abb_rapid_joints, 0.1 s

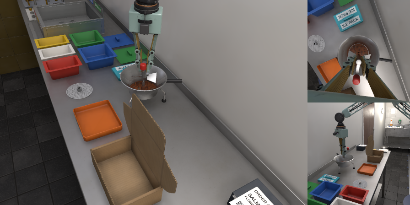R joints -26 48 70 0 62 -32, 881 419 188, 0 0 -100, 85 -53 0, 20. Torso joints 156. Camera 473 -367 753, 39 65 -66, 88 -47 5
MoveAbsJ [-26.3,47.8,70.0,-0.1,62.2,-31.7], vmax, fine, tool0;
g_MoveTo 20.3;
Set_torso [156.0];

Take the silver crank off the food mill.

MoveAbsJ [-25.1,46.8,68.2,-0.9,66.8,-35.0], vmax, fine, tool0;
g_MoveTo 0.0;
